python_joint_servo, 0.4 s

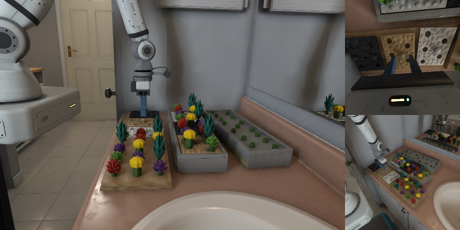R joints -34 33 129 0 19 23, 392 220 58, 0 0 -100, 19 -98 0, 36. Torso joints 554. Base. Camera 577 -630 302, -8 96 -28, 100 9 2
arm.servo_j([-0.585, 0.568, 2.252, 0.002, 0.326, 0.397])
arm.gripper.move(0.036)
torso.move(0.554)
base.move(0.000, 0.000, 0.000)

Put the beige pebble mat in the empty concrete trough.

arm.servo_j([-0.587, 0.623, 2.248, 0.004, 0.274, 0.398])
